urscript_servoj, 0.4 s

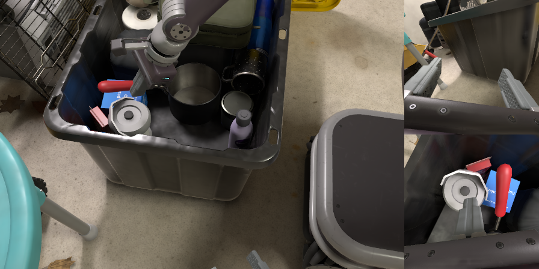R joints -13 69 5 64 0 15 155, 663 -45 382, 44 10 -89, 58 -79 19, 0. L joints 52 107 0 75 -103 -86 153, 399 272 278, 64 -77 -7, -71 -55 -43, 94. Torso joints 267. Camera 437 468 1065, 8 -53 -85, -99 -17 1
servoj([-0.2341, 1.1978, 0.0917, 1.1117, -0.0076, 0.2680, 2.7104]) # right
rq_move(255) # right
servoj([0.9136, 1.8590, -0.0016, 1.3129, -1.7914, -1.4944, 2.6630]) # left
rq_move(0) # left
set_torso([0.267])

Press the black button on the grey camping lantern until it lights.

servoj([-0.2559, 1.4248, 0.0044, 0.8476, -0.0101, 0.3905, 2.7103]) # right
servoj([0.9137, 1.8599, -0.0017, 1.3120, -1.7915, -1.4945, 2.6630]) # left
